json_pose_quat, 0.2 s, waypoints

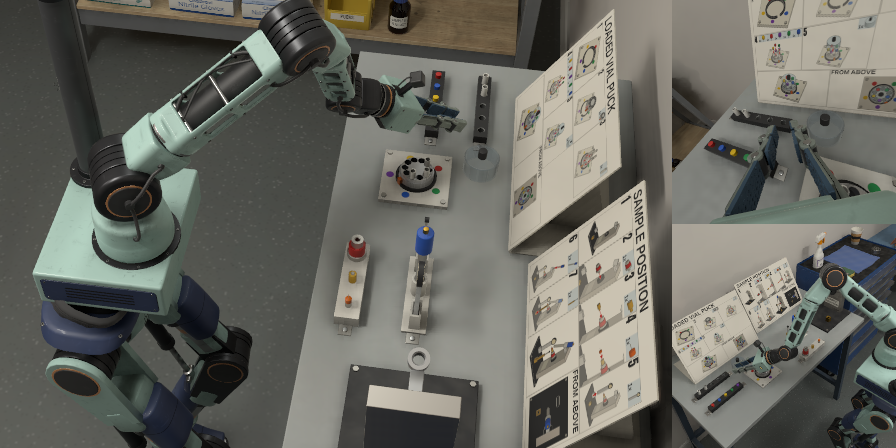R 546 440 86, 73 41 -54, 49 -87 0, 23. Base. Camera 492 -1057 1536, -7 63 -77, 99 13 2
{"arm": {"position": [0.546, 0.440, 0.086], "rotation": [0.123, -0.849, -0.220, -0.464], "gripper": 0.023}, "base": [0.000, 0.000, 0.000]}

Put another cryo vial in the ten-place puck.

{"arm": {"position": [0.582, 0.535, 0.080], "rotation": [0.124, -0.848, -0.224, -0.463]}, "base": [0.000, 0.000, -0.001]}
